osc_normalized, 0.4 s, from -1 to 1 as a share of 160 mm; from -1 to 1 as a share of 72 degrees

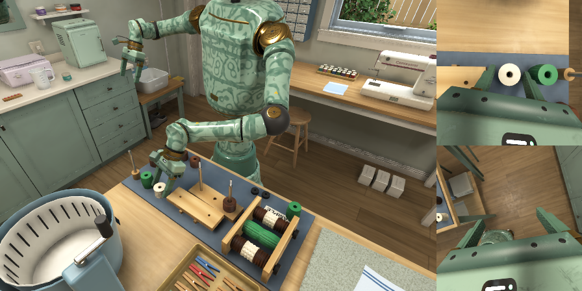R 434 -270 220, 43 8 -90, 19 -98 0, 110. L 564 271 37, 50 5 -87, 10 -99 0, 58. Base. Camera 728 828 650, -46 -64 -62, -81 59 0

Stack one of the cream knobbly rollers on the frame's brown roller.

[0.000, 0.000, 0.000, 0.000, 0.000, 0.000, -1.00, 0.005, 0.000, -0.025, 0.000, 0.000, 0.000, 0.68, 0.000, 0.000, 0.000]
